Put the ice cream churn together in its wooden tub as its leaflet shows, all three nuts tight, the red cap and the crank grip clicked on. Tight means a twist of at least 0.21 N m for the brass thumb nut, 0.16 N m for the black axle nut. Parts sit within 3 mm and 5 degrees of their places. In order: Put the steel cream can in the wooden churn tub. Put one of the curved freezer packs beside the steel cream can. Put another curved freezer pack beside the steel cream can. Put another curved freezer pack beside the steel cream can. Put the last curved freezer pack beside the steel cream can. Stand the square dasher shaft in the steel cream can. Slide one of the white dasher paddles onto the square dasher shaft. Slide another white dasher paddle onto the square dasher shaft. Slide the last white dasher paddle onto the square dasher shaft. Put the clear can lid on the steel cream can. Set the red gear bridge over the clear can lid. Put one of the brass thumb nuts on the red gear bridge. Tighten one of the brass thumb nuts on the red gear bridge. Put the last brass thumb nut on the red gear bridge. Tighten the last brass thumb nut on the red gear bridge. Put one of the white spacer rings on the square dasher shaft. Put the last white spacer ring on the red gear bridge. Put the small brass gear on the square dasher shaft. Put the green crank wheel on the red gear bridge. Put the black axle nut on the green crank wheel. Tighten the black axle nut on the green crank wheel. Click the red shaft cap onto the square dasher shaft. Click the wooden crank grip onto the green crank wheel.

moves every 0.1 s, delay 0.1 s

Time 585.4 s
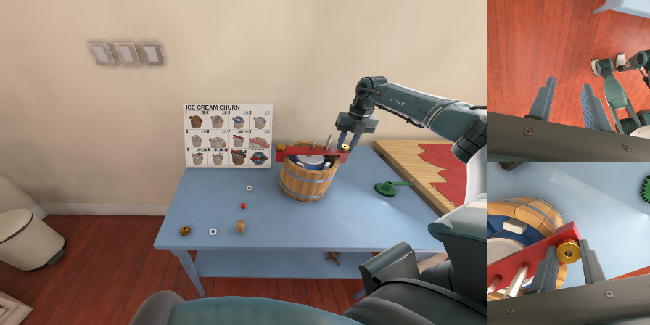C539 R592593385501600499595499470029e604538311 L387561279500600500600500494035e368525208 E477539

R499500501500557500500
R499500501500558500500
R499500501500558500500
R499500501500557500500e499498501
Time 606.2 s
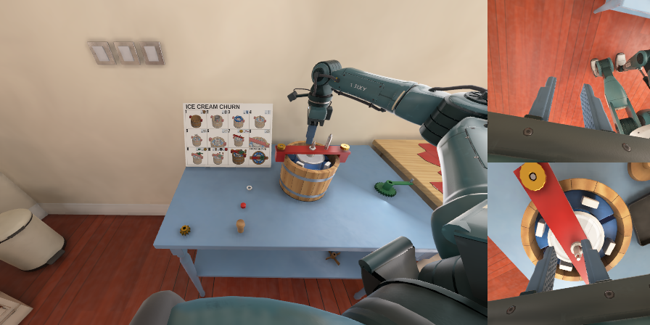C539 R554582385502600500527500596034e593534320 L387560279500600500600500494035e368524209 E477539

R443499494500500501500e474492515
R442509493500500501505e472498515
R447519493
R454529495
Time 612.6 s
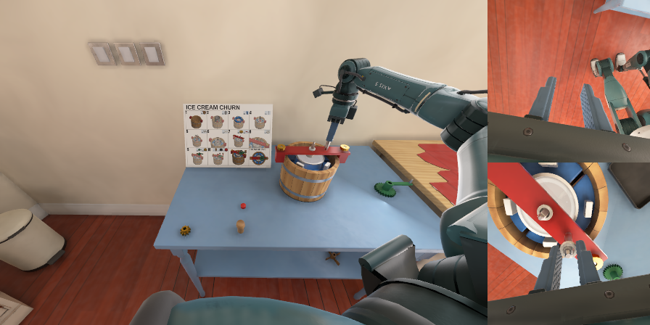C539 R576584386502600500551499586021e599534315 L387561279500600500600500494035e368525209 E477539

R501527501
R501520501
R501512501
hold
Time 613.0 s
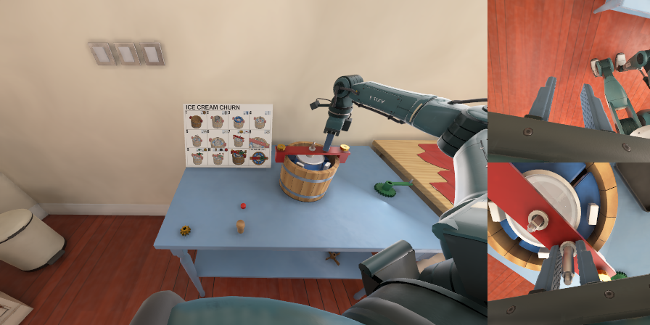C539 R576593386502600499551500586021e600537315 L387561279500600500600500494035e368525209 E477539

hold
hold
R500501501
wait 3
R500501500500500500515
R500501501500500500513
hold
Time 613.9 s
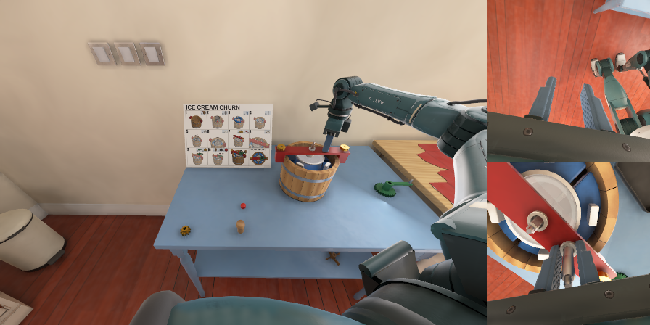C539 R576594386502600500551499586022e600537315 L387561279500600500600500494035e368525209 E477539

hold
R500497500
R501490500
R500478499
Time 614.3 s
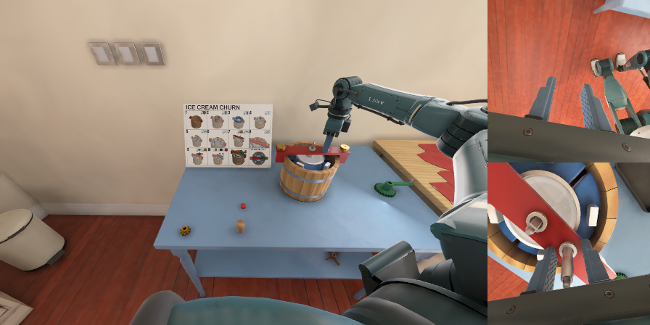C539 R576594386502600500551499586034e600537315 L387561279500600500600500494035e368525209 E477539

R497462498500499500500
R490454495500497500500
R479460490500493500500
R467476485500488500500
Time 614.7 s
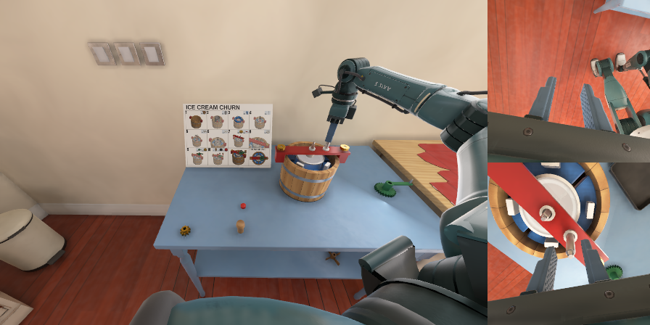C539 R574579385502600500549499587034e599534315 L387561279500600500600500494035e368525209 E477539

R455495481500484500500
R447511477500482500504
R444521475499481500500e493503506
R443526475499480501500e489502509
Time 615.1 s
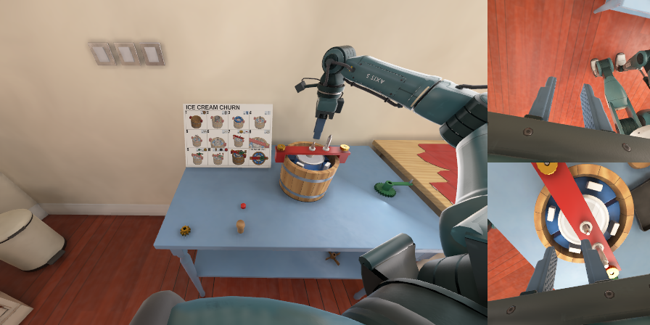C539 R556575377502600501530499595034e598533316 L387561279500600500600500494035e368525209 E477539

R443528475499480501500
R443529475500480500500
R443529475500480500500
R443528475500480501500
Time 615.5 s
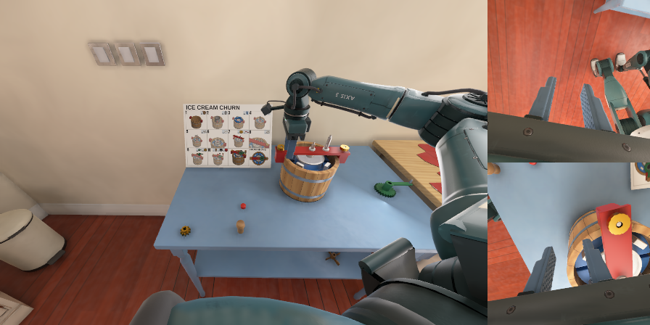C539 R532587366502600501500499600038e592535321 L387561279500600500600500494035e368525208 E477539

R443528475500480501503e468506517
R443528475500480501500e463506517
R443528475500480500494
R443528475499480500500
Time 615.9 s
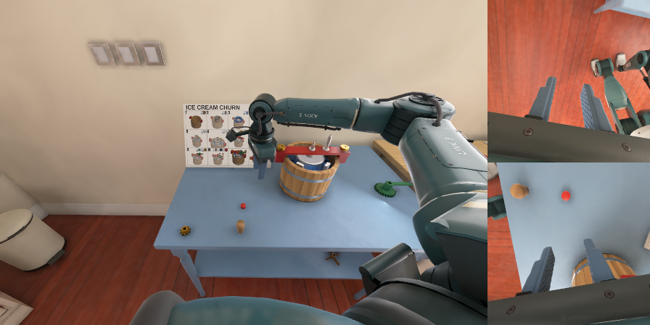C539 R507599355501600501471499596041e577537328 L387561279500600500600500494035e368525209 E477539

R443528475500480500500
R443528475500479501500
R444528475500480501500
R444528476500480501500
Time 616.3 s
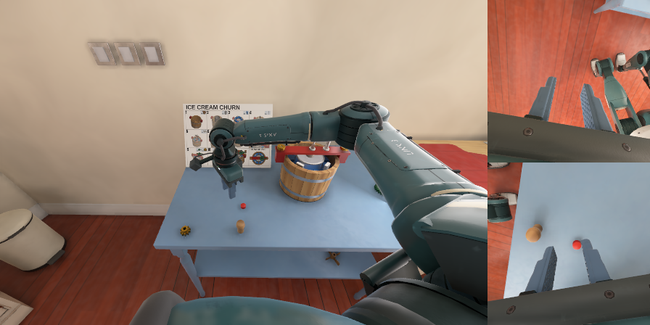C539 R483611344501600500443500582035e556543333 L387561279500600500600500494035e368525209 E477539

R444529476500480500500
R447529477500482500500
R455526481500484501500e454514488
R466522486500488501500
